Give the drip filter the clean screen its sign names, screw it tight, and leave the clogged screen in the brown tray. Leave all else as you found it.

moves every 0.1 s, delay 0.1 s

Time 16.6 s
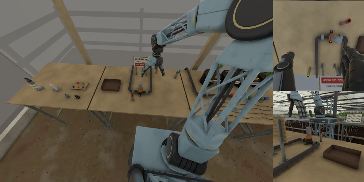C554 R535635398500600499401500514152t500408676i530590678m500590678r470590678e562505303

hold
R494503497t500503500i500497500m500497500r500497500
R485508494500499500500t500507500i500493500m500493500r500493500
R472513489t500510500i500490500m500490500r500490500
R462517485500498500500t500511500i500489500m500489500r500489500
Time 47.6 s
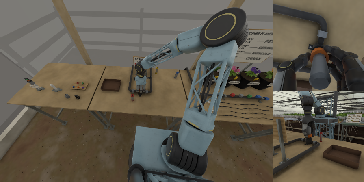C554 R509678391501600499523499403050t500465675i530524676m500539679r470524676e579533340

R500500499500465500500
R500500499500480500500
hold
hold
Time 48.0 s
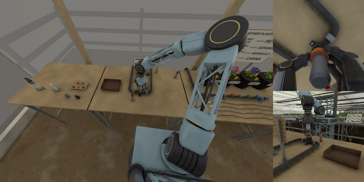C554 R508678391501600499554499416050t500465675i530524676m500539679r470524676e585538342

Rt500524493m500478495r500495499
Rt500511497i500497499m500490498r500498499
Rt500499500i500501500m500500501r500500499
Rm500501500r500501500
Ri500501500
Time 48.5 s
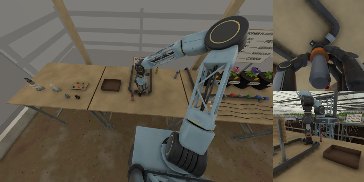C554 R508678391500600499554499416054t500463676i530525676m500540679r470525676e585538342

Rt500500499i500501500m500501500r500501501
Rt500499500i500502500m500502500r500502500
Rt500495500i500508501m500505500r500508501
Rt500491500i500515501m500507499r500517501
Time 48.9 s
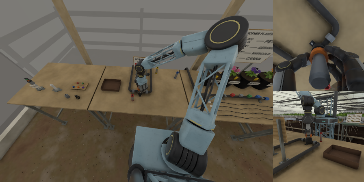C554 R508679391501600499554499416058t500461676i530528676m500542679r470528676e585538342

Rt500491500m500504499r500514501
Rt500495500i500510501m500501499
Rt500499500m500498499
R500499500t500501500m500498500r500502501
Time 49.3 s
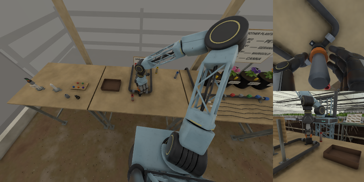C554 R508679391501600499554499416068t500454676i530541677m500546678r470541677e585538342

R500494500m500497500
R500486499t500501500
R500477499
R501471499
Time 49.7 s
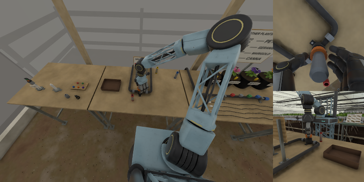C554 R508673391500600499554499416065t500454676i530542678m500543678r470543678e586535339

R501473500
R500480499
R500489500
R500496500
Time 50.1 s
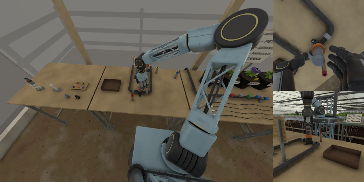C554 R509664391501600499554499416065t500455676i530542678m500543678r470543678e587531335

hold
hold
Rr500499500
R499501501t500504500i500496500m500496500r500496500
Rt500508500i500493500m500492500r500492500
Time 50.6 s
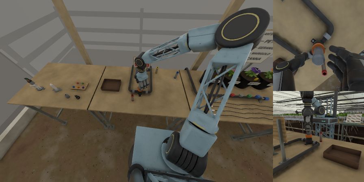C554 R508665391501600499554499416064t500455676i530542678m500542678r470542678e586531335

Rt500511500i500490500m500489500r500489500
Rt500512500i500489500m500488500r500488500
Rt500512500i500489500m500488500r500488500
Rt500512500i500489500m500488500r500489500
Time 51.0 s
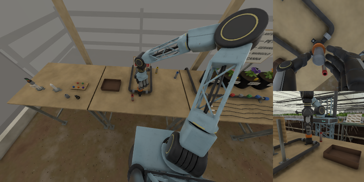C554 R508665391501600499554499416039t500467676i530530678m500530678r470529678e586531335

Rt500505500i500496500m500495500r500494500
Rt500499500i500496501m500500499r500496500
Rt500503499i500501500m500497499r500499499
Rt500507498i500498500m500494499r500497499
Rt500512496i500497498m500492498r500496498
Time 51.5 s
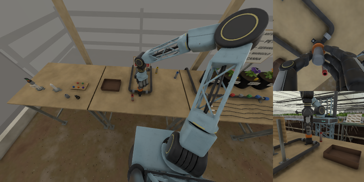C554 R508665391501600499554499416035t500470676i530524678m500528678r470522678e586531335

Rt500512497i500496499m500492498r500496499
Rm500490497
R500499500t500509498
R500496500499500499500i500498500m500487497r500498500
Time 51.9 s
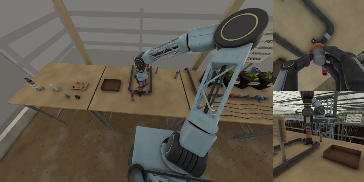C554 R508665391501600499554499416032t500474675i530521677m500529679r470518677e586531335

R501492500498500499500
R500492500498500499500
R501494501
R500496501
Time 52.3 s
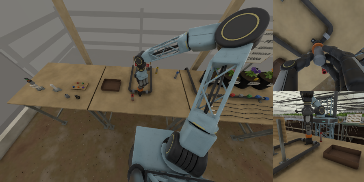C554 R508662391502600497553496416032t500474675i530519677m500529679r470517677e586531335

R500495500
R500492499
R500487500
R500475500
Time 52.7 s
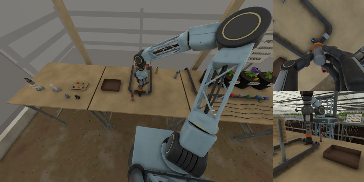C554 R509659391502600497554496416032t500474675i530519677m500529679r470517677e587529333

R500464500
R500457500i500499500m500486497r500499500
R501456499
R507460493499504500500e506485476
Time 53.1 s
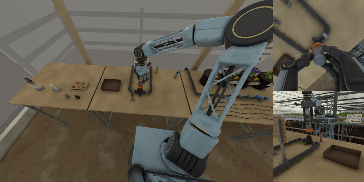C554 R508644391502600497553497416032t500474675i530519677m500529679r470516677e587523325

R515466485499508500500
R525481476499513500500
R531495470499517500500
R534504467500519500500
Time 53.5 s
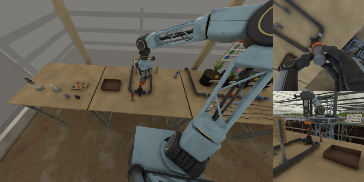C554 R516633384501600497541496409032t500474675i530518677m500529680r470516677e590514309

R534506467500519499500
R530511470499519499500
R525518476499519500500
R521527482499519500500
